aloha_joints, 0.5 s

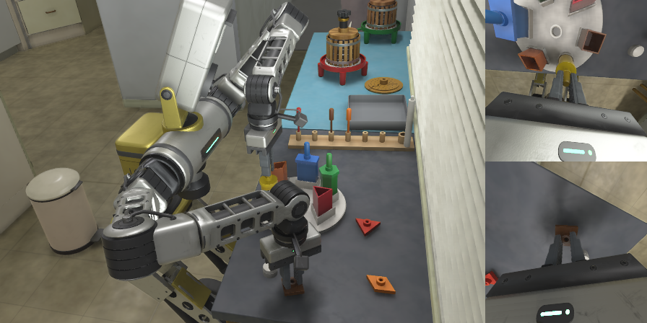R joints 129 56 -124 117 -72 81 -80, 382 -245 29, 0 -1 -100, -73 -68 1, 16. L joints 140 12 -100 112 136 -76 87, 262 -17 136, 1 0 -100, -4 -100 0, 13. Torso joints 222. Base. Camera 586 -871 765, -34 76 -55, 93 35 -10
[2.437, 0.216, -1.742, 1.956, 2.377, -1.332, 1.523, 0.11, 2.245, 0.983, -2.164, 2.046, -1.258, 1.415, -1.390, 0.14, 0.222, 0.000, 0.000, 0.000]

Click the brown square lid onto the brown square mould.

[2.446, 0.222, -1.723, 1.931, 2.394, -1.367, 1.513, 0.29, 2.295, 0.961, -2.116, 2.025, -1.186, 1.481, -1.329, 0.08, 0.222, 0.000, 0.000, 0.000]
